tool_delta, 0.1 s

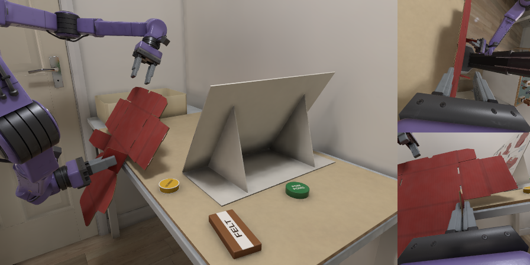R -276 325 733, 86 -15 49, 50 0 -87, 6. L -214 104 970, -22 81 -54, -75 -50 -43, 45. Base. Camera 1112, -1 31 95, 100 2 0

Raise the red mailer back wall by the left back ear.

R498499498500509500494 L500500500 B500500500
